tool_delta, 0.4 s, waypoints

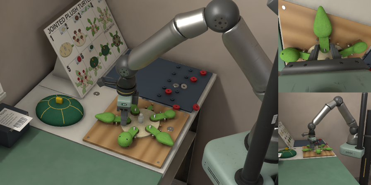R 16 1080 1258, 0 100 0, 8 0 100, 37. Base. Camera 1104, 4 61 79, 100 -6 0

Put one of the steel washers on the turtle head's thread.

R476499441 B500500500
